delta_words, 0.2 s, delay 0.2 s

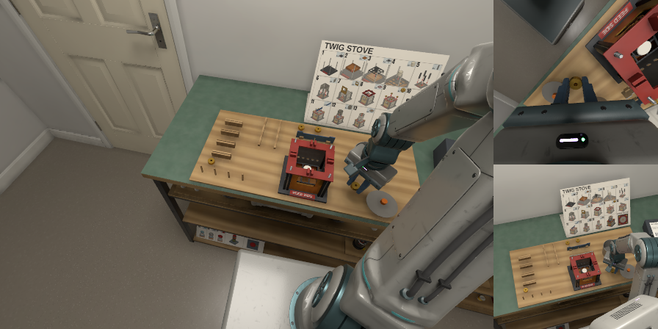R 312 597 354, 1 100 1, -59 0 81, 24. Camera 710, 0 81 58, 100 0 0

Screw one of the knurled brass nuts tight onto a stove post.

R left 53 up 58 away 13 ccw 21 close 6
